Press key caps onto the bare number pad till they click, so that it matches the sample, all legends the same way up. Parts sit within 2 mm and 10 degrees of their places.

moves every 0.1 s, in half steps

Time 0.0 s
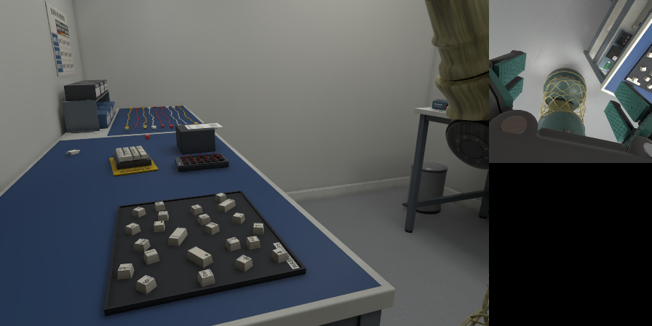C517 R536492279500600500456500590112e562424396

hold
B500500496
B500500484
B500500469
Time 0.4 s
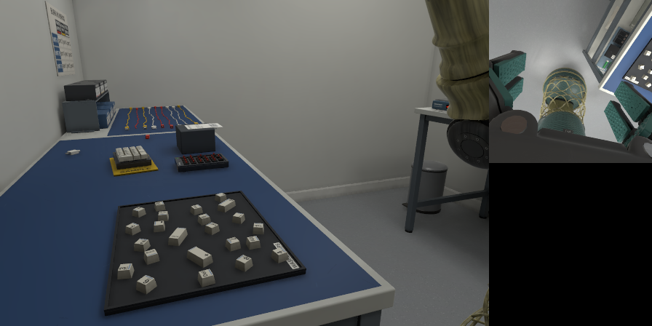C517 R533492283500600500459500591112e563424398

R499498504 B500500455
R499498504 B500500444
R499500504 B500500436
B500500431
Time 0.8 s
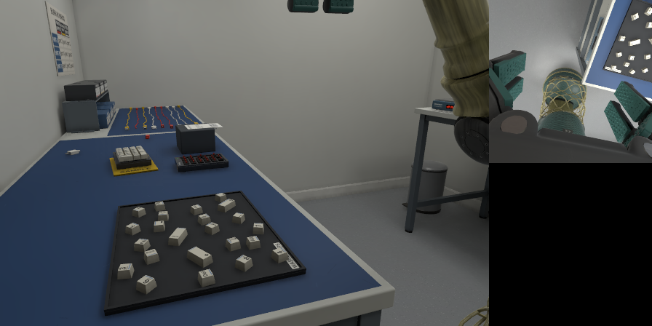C517 R520492305500600500473500596112e568424415

B500500429
B500500432
B500500438
B500500447
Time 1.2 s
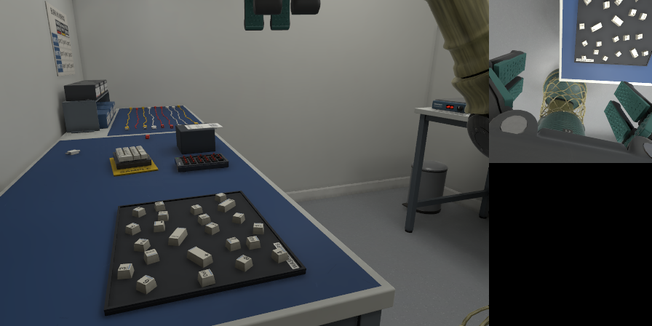C517 R507492340500600500495500600112e577424435

B500500459
R501500496 B500500474
B500500489
R500500494
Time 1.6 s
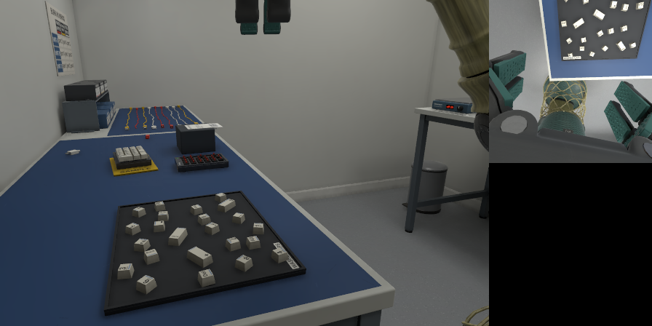C517 R505492351500600499502501600112e583424442

hold
hold
hold
R497504501500502500460
R491510501500506500460
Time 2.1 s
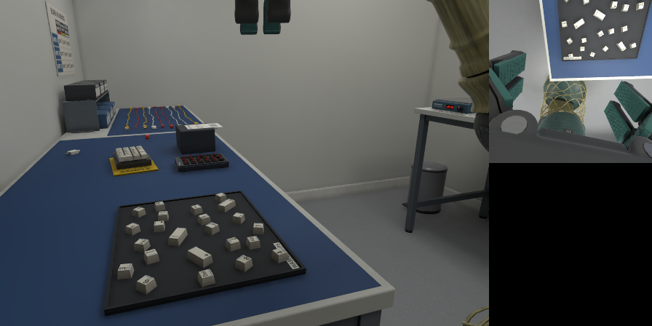C517 R505492350500600500502500600112e583424441

R475528503500516500460
R459548505500526500460
R444568510500536500460
R435578511500544500467e468520472
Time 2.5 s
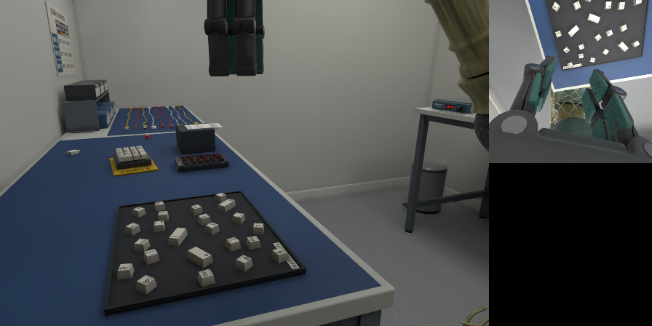C517 R497502351501600500521500598038e579426437

R433582512500546500500e462526470
R430582513501546503500e462528466
R431582512501546503500e461530463
R431582512499546502500e459532462
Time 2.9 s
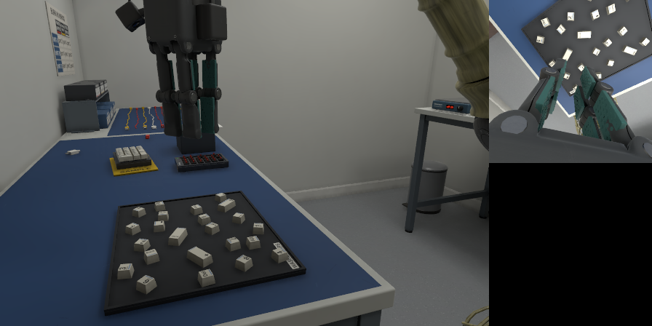C517 R483518354501600500550500587024e570433430

R433584512499544502500e458536464
R437584512501542503500e458538464
R447582509501538503500
R455578506499530502500
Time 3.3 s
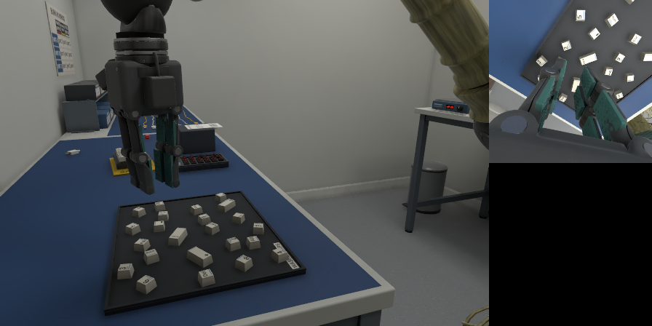C517 R468539357500600500578500563024e560441422

R467564507499522502500
R479550505499516502500
R489528500
R496514500502502501500
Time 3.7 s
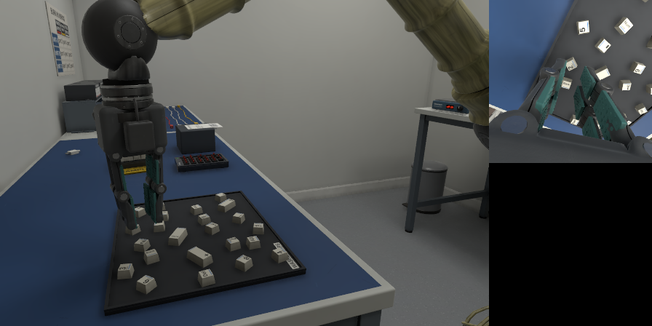C517 R462550358500600500585500553024e555447419

hold
hold
hold
hold
R501502496
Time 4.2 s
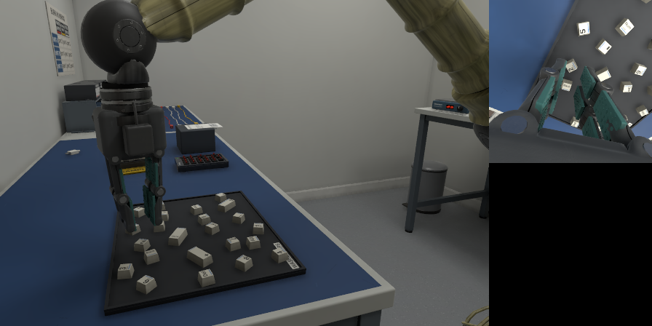C517 R462551358500600500585500553024e555447418

R505504493
R511512487498502499500
R516520481e497504497
R518528477
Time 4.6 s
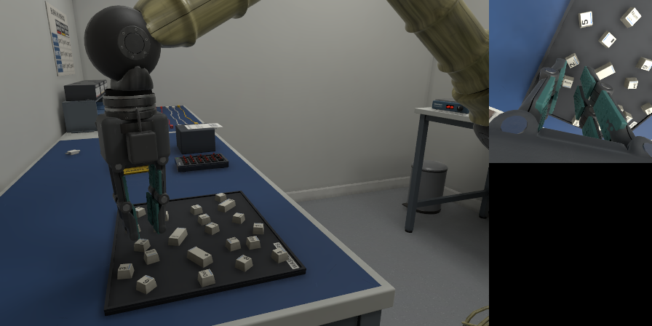C517 R464554355500600500585500552024e555447417

R515530478
R513524484
R507516492
R503512499
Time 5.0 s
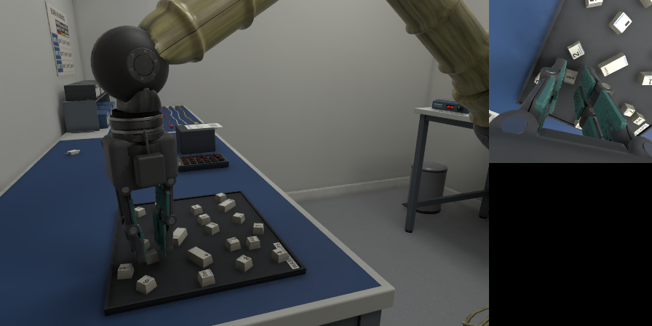C517 R467559352500600500585500552024e555448415

R500510500498500499500
R500506500
R500502500
hold
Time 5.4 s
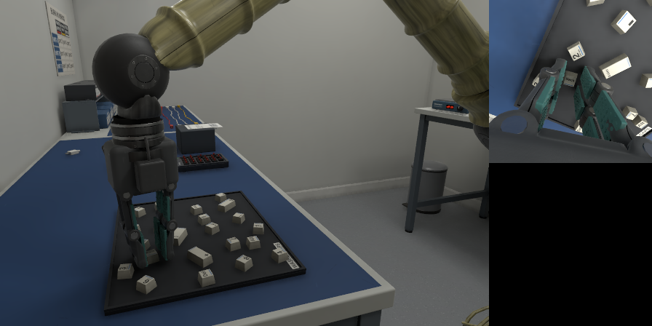C517 R467561352501600499585500552024e554449415

hold
R500500500500500500476
hold
hold
hold
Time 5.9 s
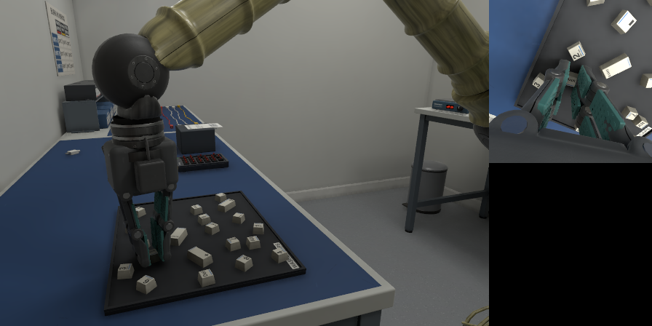C517 R467561352501600499585500552015e554449415

hold
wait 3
R500496500
R500488500
R500476506500498500500
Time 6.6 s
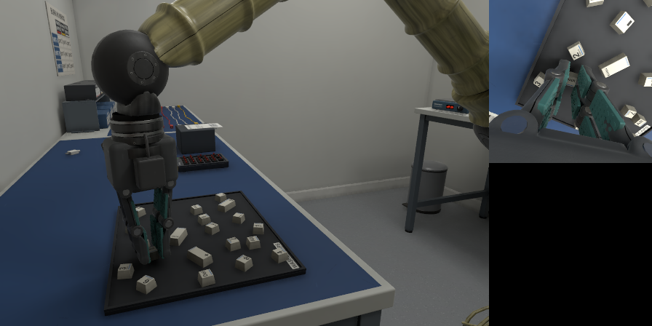C517 R467560352501600499585500552015e554449415

R498462516500496500500
R497454542500488500500e508482544
R493456572500478500500e508482572
R489470599500470500500e506486588
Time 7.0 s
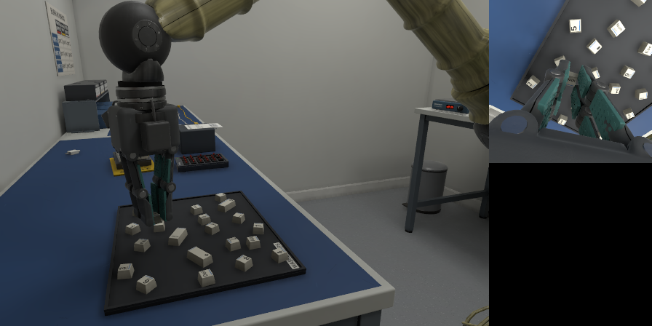C517 R466550364500600499578501562015e557445424

R489486616500464500500e502494598
R489494622500462500500e503500602
R488498624503462499500e503506602
R488500624503462499500e504512600
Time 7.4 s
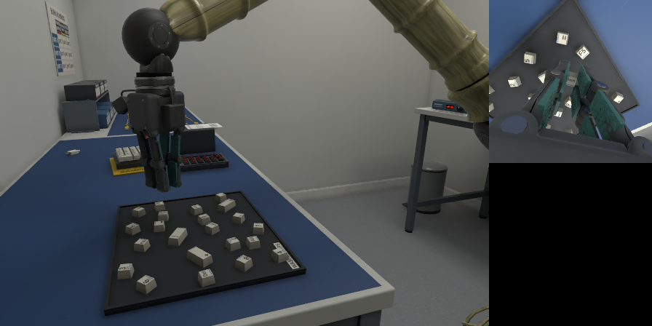C517 R463549391500600499557501582015e558445447

R489502622501462498500e506514599
R488500624500462500500e511516599
R487498626502462501500e514520596
R490500623502462501500e514524591
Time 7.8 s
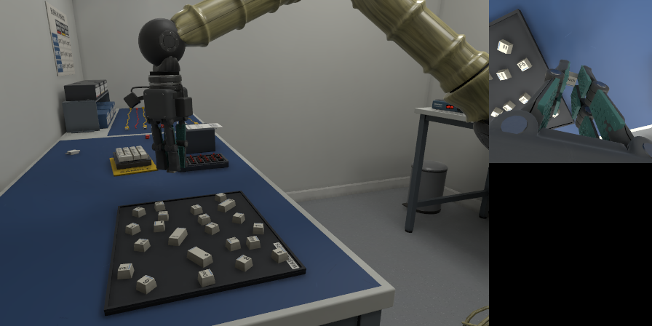C517 R461549419500600499530501595015e560449470

R489500622500462500500e515526588
R487500620500462500500e515530581
R487500620503462499500e517532578
R487502620503462499500e516532573
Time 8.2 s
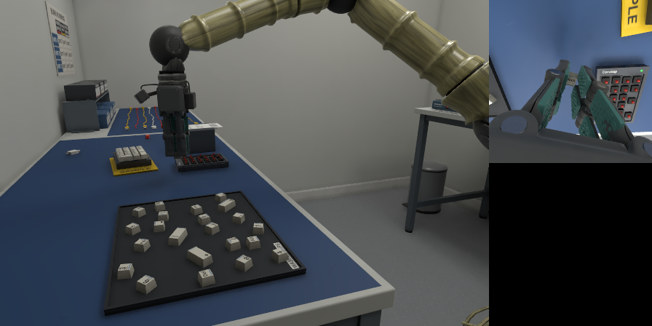C517 R459549443500600499504501600015e564455489

R489504616502464501500e516532569
R490504603502468501500e516530558
R492504587500472500500e512528546
R493506566500478500500e508522533
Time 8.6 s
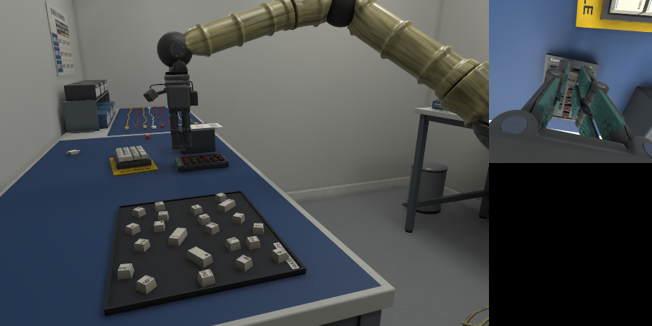C517 R457550466500600499479501598015e568462502

R496504548502484501500e506516524
R497502529502490501500
R499502513
R499500504
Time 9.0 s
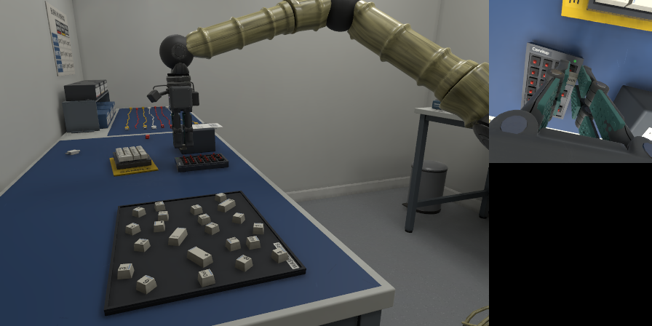C517 R456551474500600499471501596015e569465506

R500498500
hold
R501498498500498500500
hold
hold
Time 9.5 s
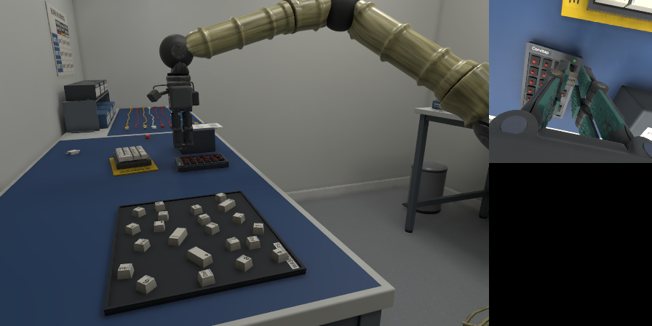C517 R456551474500600499470501596015e569465506

R500510496
R500520494
R500520496500498500500
R501514498
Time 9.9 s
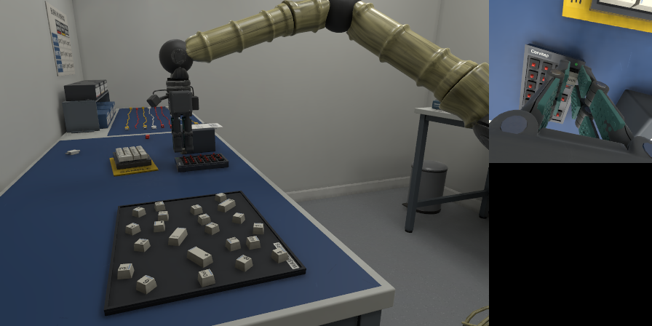C517 R456554473500600499470501595015e568466506

R503514499
R501516498
R500518500
R501520498
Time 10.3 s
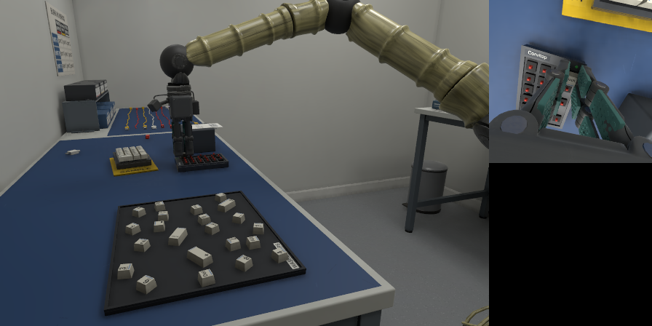C517 R456557473500600499470501595015e567467506

R501518498
hold
R500510500
R500504500500500500500
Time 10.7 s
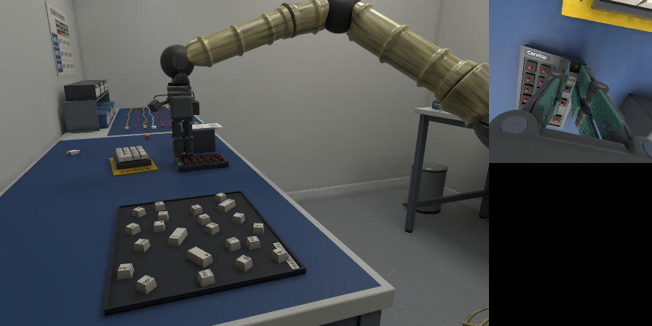C517 R456557473500600499470501595015e567467506

R501502498
hold
hold
R501502498500500500510
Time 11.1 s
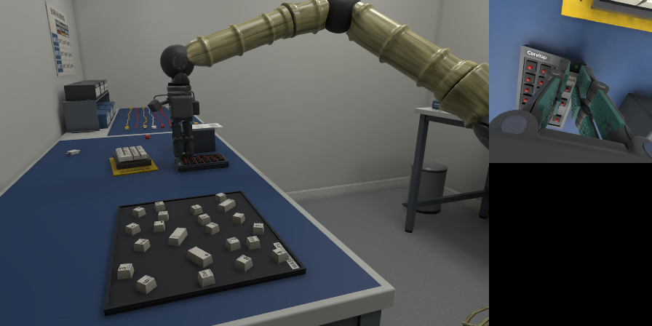C517 R456557473500600500470500595015e567466505

R501502498500500500509
hold
hold
hold
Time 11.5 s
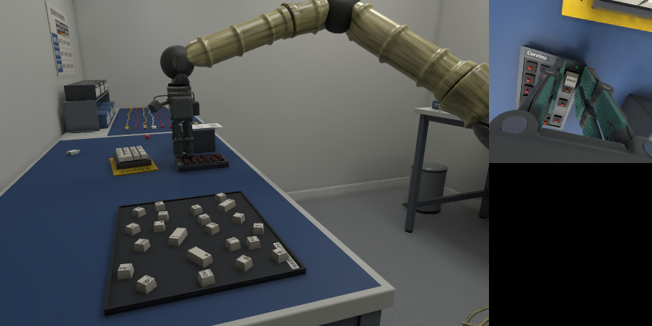C517 R456557473500600500470500595025e567466506

R502498501
R500496500
R499492497
R499484491500502500500e500500500
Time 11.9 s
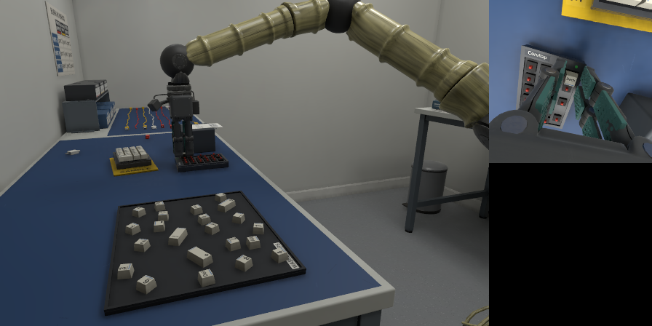C517 R456556473500600500470500595024e567466505

R499472480500506500500
R497470458500512500500
R493476424500522500500
R490486395500530500500e474474436
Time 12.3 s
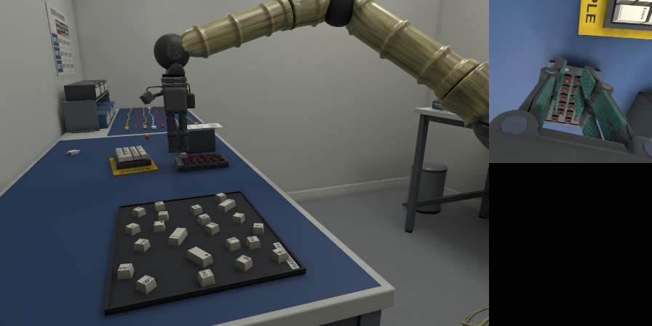C517 R454551461500600499483501599024e566462500

R490494382500536500500e468478429
R490500378500538500500e466478418
R490500373500538500500e466478411
R488500371500538500500e467482408
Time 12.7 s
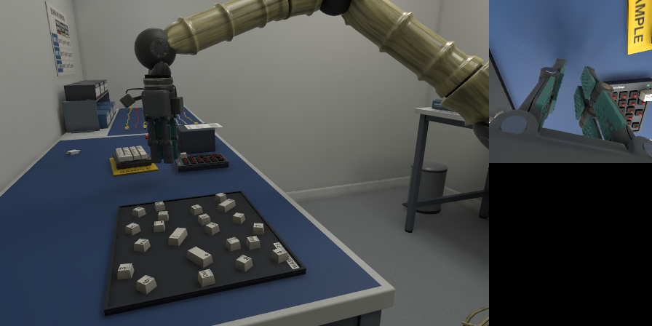C517 R452551437500600500508500600024e558457482

R489502369500538500500e469488404
R490508373500536500500e469494404
R489516380497534501500e472498407
R489520392497532501500e475504417
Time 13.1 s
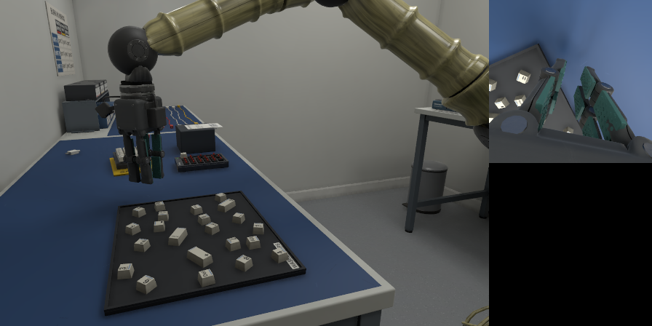C517 R449553406500600500539500592024e551456460

R493520409500528500500e477510428
R494520429499522502500
R496518449499514502500
R499510470500508500500
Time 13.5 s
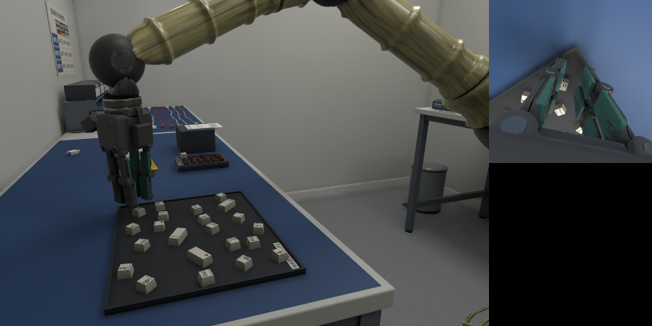C517 R448557393500600500551500586024e547457447

R499504487498504499500
R498502495497502501500
hold
hold
hold
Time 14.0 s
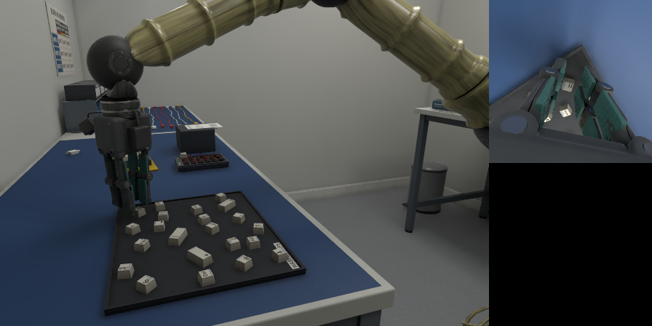C517 R447558391500600499553501585024e546458445

R502506501
R502512501
R502514501502500501500
R500512500
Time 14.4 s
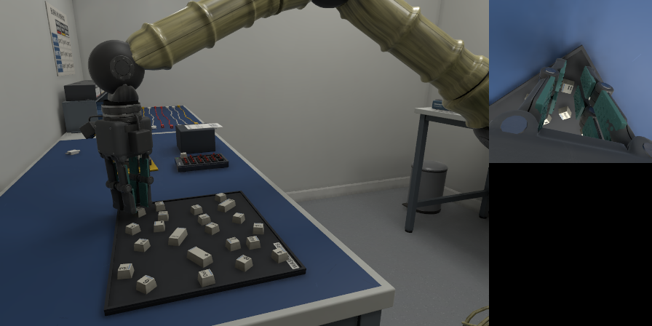C517 R448560391500600499553501585024e546458445

hold
hold
hold
R501500498501500498476
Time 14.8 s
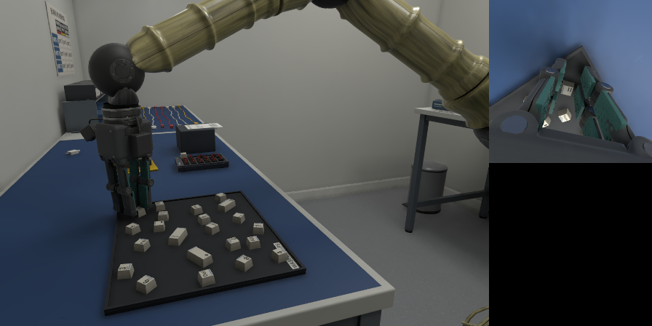C517 R447561391500600500553500585024e546458445

R501500498
R501500498500500500500
hold
hold
